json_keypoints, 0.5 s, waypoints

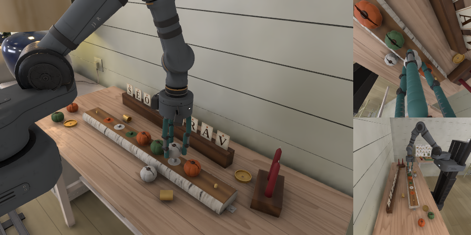R 491 -77 98, -1 0 -100, 100 -1 -1, 52. Base. Camera 20 -493 570, 66 57 -49, 67 -74 3
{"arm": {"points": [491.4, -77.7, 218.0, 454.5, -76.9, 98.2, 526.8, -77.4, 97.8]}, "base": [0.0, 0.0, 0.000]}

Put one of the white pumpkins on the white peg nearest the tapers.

{"arm": {"points": [495.6, -78.9, 189.3, 460.9, -77.7, 69.6, 528.5, -78.3, 69.1]}}
